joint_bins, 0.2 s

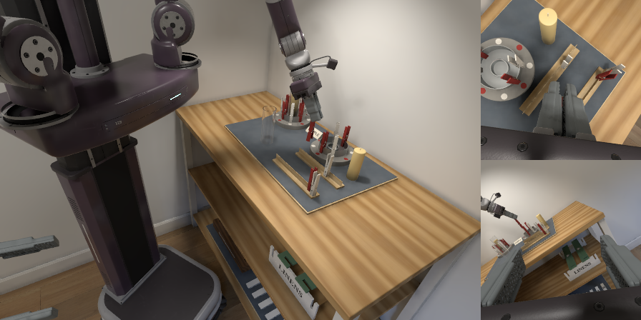R joints 79 57 44 74 -132 -89 -154, 258 -346 1019, 60 79 -7, 72 -58 -38, 94. L joints 39 4 68 82 -99 -19 -119, 419 384 1028, 49 -3 -87, -6 -100 0, 7. Torso joints 856. Base. Camera 625 -408 1408, -42 70 -57, 85 52 2

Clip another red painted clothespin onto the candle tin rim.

128 128 128 128 128 128 128 255 131 134 123 125 138 138 142 1 128 128 128 128
